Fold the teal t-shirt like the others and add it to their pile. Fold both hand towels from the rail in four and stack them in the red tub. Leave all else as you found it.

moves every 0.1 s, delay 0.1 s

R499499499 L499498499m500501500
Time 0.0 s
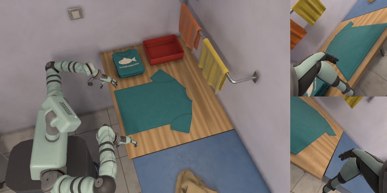C555 R472831399500600500599500511081t513490603i518589604m503590605e455768324 L439835505500600500401500490080t513510603i518411604m503410605e349813527

R494499505500496500500t500503501i500498501m500499500 L504499499t500497501i500502501
R485501513500489500500t500511503i500493502m500496501 L511500500t500489503i500507502m500504501
R481503519500484500500t500502500i500499500m500499500 L516501501t500498500i500501500m500501500
R480503520500483500500t500515503i500490503m500493501 L517501501t500486502i500509502m500507500
R479503520501484500500t500499500i500499500m500499500 L517501501t500501500i500501500m500501500
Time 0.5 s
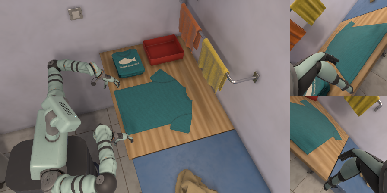C555 R466832406500600499596500528079t513495605i518585605m503587606e456768328 L444836505499600500401499490078t513505605i518415605m503413606e353811528

R479503520501484500500t500503501i500497501 L516501501t500496501i500504501m500501500
R479503520500483500500t500511501i500492501m500498500 L516500501500501499500t500488501i500509501m500503500
R479502520500483500500t500499499i500502499m500497500 L516500501t500499500i500501500m500501500
R479502520501484501500t500498498i500503498m500497499 L516501501t500489501i500507501m500505500
R479503520501484501500t500494498i500507498m500497500 L517501501t500509498i500495499m500502500
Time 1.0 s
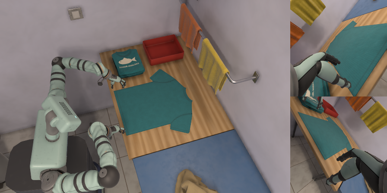C555 R454835418500600499582500557064t513504606i518576608m503583606e458770336 L454838506500600499400500490063t513495607i518423607m504417606e361805529

R480503520501483500500t500498499i500506498m500496500 L517501501t500505498i500499499m500504500
R480503519501483500500t500501500i500504498m500496500 L516501501m500503500
R479503519500484500500t500503500i500500499m500496500 L516500501t500501499m500504500
R479502520500484500500t500509501i500502500m500498500 L517500501501501499500t500498499i500502499
R480502521501484500500t501521500i500494501m500495500 L516500501t500497500i500503500m500504500
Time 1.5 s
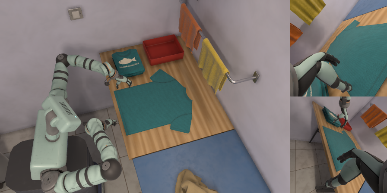C555 R443837430500600499560500580064t513501605i517577607m504578606e460773345 L464839508500600500400500491065t513500605i518421606m504422606e369798529

R480503520501483501500t500502500i500505498m500496500 L516501500t500496500i500503500
R479503519501483501500t500498499i500500498m500496500 L516501500500500500500t500493500i500504500
R479503520501484500500t500493499i500501498m500497500 L517500501t501482499i500511500m500506499
R480503520500484500500t500499499i500499498m500497500 L517500501t500499500i500501500m500503500
R480503520500483500500i500495499m500497500 L516501501t500498500i500502500m500502500
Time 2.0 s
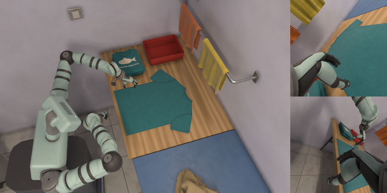C555 R433839442500600500532500595055t513506605i517575606m504573606e460778355 L474841509500600500400500491047t513488605i518430606m504428605e379789527

R479502520501483500500t500505500i500501500 L516501501t499504500i500500499m500502500
R479502520501484500500t501520498i500491500m500492499 L516500501500501499500i500499500m500501500
R480503519501484500500t500503500i500498499m500496499 L516500501t500498500i500503500m500504500
R480503520501484500500i500495499m500497500 L516500501t501490499i500506500
R479503520500484500500t499495500i500498499m500499500 L516501501t500498500i500503500
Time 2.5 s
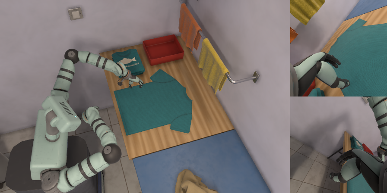C555 R422842454500600500500500600038t513517604i517569606m504566605e458782366 L484842510500600500400500492047t513490605i518430605m504431605e389781522

R479502520500484500500t500501500i500499500 L516501501t500495500i500503500m500502500
R485501514501488501500t500510499i500495500m500497500 L512500500t501484497i500511499m500508499
R493500505t500502500i500498500m500499500 Lt500501500i500501500m500502500
R498499499501499500500t500497500i500498500
Rm500501500 L498497498
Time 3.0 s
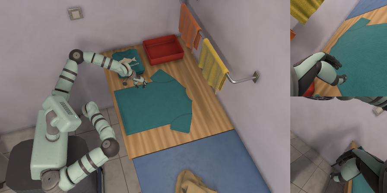C555 R415843462500600500480500598034t513518604i517566605m504565605e455786375 L490843510500600500400500492029t513479604i518438605m504436605e396777517

hold
hold
hold
R499497498 L498496498
R499497498 L497496498
hold
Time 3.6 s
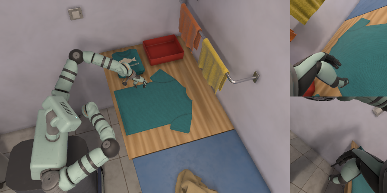C555 R415843461500600500480500598040t513513604i517566605m504565605e455786375 L490843510500600500400500492039t513486604i518435605m504435605e396777517

hold
hold
Re503510500
Re505520501
Re506526501
Re504523501
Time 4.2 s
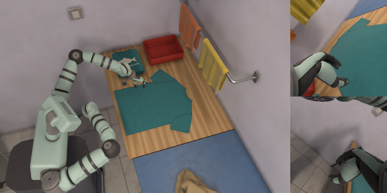C555 R415843461500600500480500598040t513513604i517566605m504565605e456790375 L490843510500600500400500492039t513486604i518435605m504435605e396777518

hold
hold
hold
hold
hold
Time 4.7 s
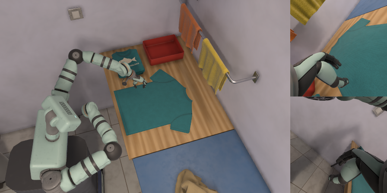C555 R414843461500600500480500598040t513513604i517566605m504565605e457795375 L490843510500600500400500492039t513486604i518435605m504435605e396777518

B502502500
B507508500
B515518500
B524527500
B531535499
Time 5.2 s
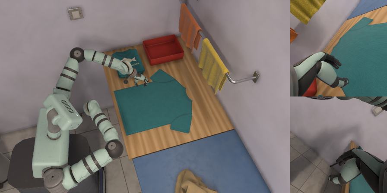C555 R418842466500600501480499598040t513513604i517566605m504565605e460795379 L493842515501600500400501492039t513486604i518435605m504435605e399777522

B536541499
B539545500
B541546500
B540545499
B537543499
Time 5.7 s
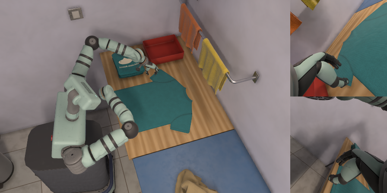C555 R437843493500600500480500598040t513513604i517566605m504565605e477795404 L513843542500600500400500492039t513486604i518435605m504435605e417777546

B533538500
B527531500
B520522500
B511513500
hold
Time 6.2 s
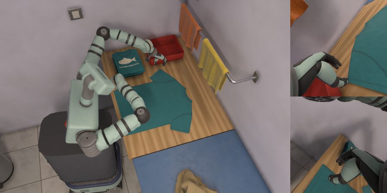C555 R451843512500600500481500598040t513513604i517566605m504565605e492795424 L526843561500600500400500493039t513486604i518435605m504435605e431777567

hold
hold
hold
hold
hold
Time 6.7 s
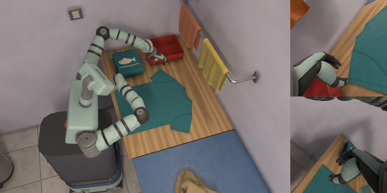C555 R450843512500600500481500598040t513513604i517566605m504565605e493795425 L526843560500600500400500492039t513486604i518435605m504435605e432777568

hold
hold
R499508498e500501500 L499507498
R500518498e500500500 L500518498
R500522498e499500502 L500521497
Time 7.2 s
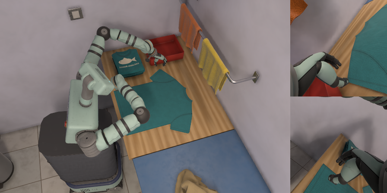C555 R450846512500600500481500598040t513513604i517566605m504565605e493795425 L526846560500600500400500493039t513486604i518435605m504435605e433777568

R500522498e499501502 L500521497
R500521498 L499520497
R500520498 L499519497
R499517498 L499517498
R499513499 L499513499
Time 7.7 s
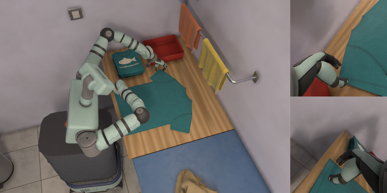C555 R451858511500600500481500598040t513513604i517566605m504565605e492797426 L527858559500600500400500492039t513486604i518435605m504435605e438778566

R499507499 L499506499
R499501499
L498498498
hold
hold
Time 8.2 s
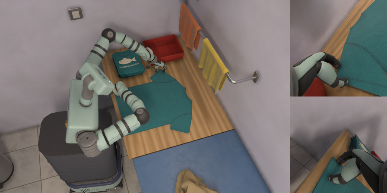C555 R451861511500600500481500598040t513513604i517566605m504565605e492800427 L527861559500600500400500492039t513486604i518435605m504435605e440779565

R500501499 L499500499
R499502499 L499501499
R499501499 L498501498
L498499498
hold
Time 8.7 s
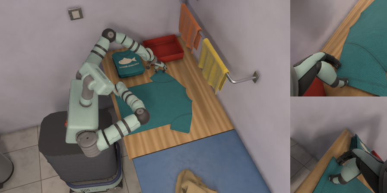C555 R451862511500600500481500598040t513513604i517566605m504565605e492800427 L527862559500600500400500492039t513486604i518435605m504435605e441779565

hold
R499500499 L499499499
R499501499 L499501499
hold
hold
hold
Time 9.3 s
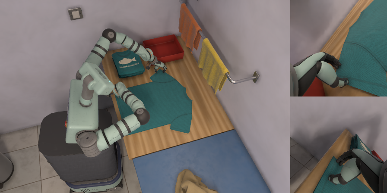C555 R451863511500600500481500598040t513513604i517566605m504565605e492801427 L527863559500600500400500492039t513487604i518435605m504435605e441779565

R499500499 L498499498
R499501499 L498500498
hold
Ri501500500 L499500499
Rt500500501 Lt500501500
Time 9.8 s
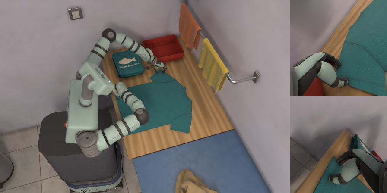C555 R451863511500600500481500598040t513513604i517566605m504565605e492801427 L527863559500600500400500493039t513486604i518434605m504434605e441779565

hold
Rt500502500i500498500m500498500 Lt500499500i500502500m500502500
R499501498t501511499i500493500m500497500 Lt501490499i500507499m500503499
R500500497t502523495i499486498m500493499 Lt502479495i500514497m500507498
R500500497t504536487i499477494m500488497 L499499498t503465488i499523494m500512497
R500500498t504536483i499476491m500485495 Lt504463483i499525491m500515496
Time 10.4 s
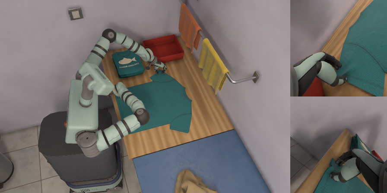C555 R451863511500600500481500598021t513526603i518557604m504561604e493801427 L527863559500600500400500492021t514475602i518443604m504439604e441779565

R500499497t502521490i500484494m500488497 Lt503477489i499517494
Rt501507499i500492498m500495500 Lt501489496i500511496m500506499
R499499497t500500501i500495499m500499501 Lt501495499i501508498m500502501
R499499497t499498502i499496500m500499501 L499498498t500498500i501506499m500501501
R499499497t499495503i500498500m500500501 L499499498t500502501i500504499m500500501
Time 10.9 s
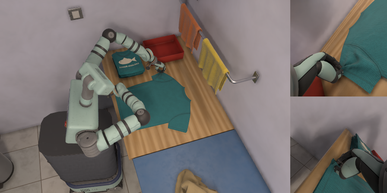C555 R451863510500600500481500598000t514539600i518550604m503552603e493801426 L527863559500600500400500493000t514462600i517450603m504449603e441779564

R499499497t499491504i500501501m500501501 Lt499507503i500500501m500499501
R500499497t499489503i500504501m500502501 Lt499511504i500496502m500498502
R500499497t499492502i500502501m500500501 L499498497t499508504i501497502m500500502
R499500497t500501500i500500501 Lt500501501i500499500m500499500
R500500497t501511497i500494498m500497499 Lt501488497i500507498m500503499
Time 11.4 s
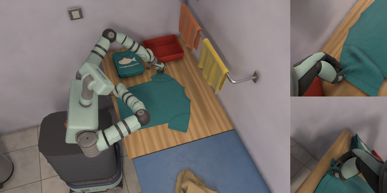C555 R451863509500600500481500598012t513528603i517551605m503553605e494801425 L527863559500600500400500492011t513472604i518448605m504448605e441779564

R500500497t503524490i499485494m500493497 Lt503476490i499515494m500508497
R500500497t505533480i499478488m500488494 Lt504469483i499520491m500511496
Rt505531480i499479488m501489495 Lt505469480i499521489m500511495
R500499497i500478488 L499498498t505468479i499522488m501510495
Rt505531480i499477488m501490496 Lt505468478i498523487m501510495
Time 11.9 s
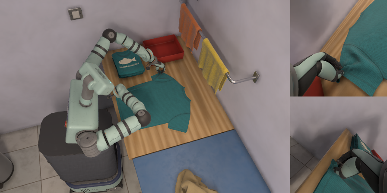C555 R452863508500600500481500598000t513537602i517549604m504549603e494801424 L527863559500600500400500492000t514463602i518452604m503453603e442779564

R499499497t505531479m500489495 L499499498t505468478i498524487m501511495
Ri499476487m500488495
Rt505532479i499475487 Lt504468478i498525487
Lt504468478
Rt505532478m499488494 Li498526486
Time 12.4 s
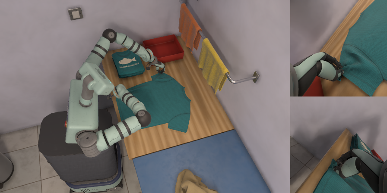C555 R452863507500600500481500598000t514537602i517549605m505549604e494800424 L527863558500600500400500493000t515462602i518451605m503456603e442779564

Ri499474486m499487494 Lt504468478
Rt505533478 Li498527485m501509495
hold
hold
Rt505533477i499473485m499487493 Lt504467477
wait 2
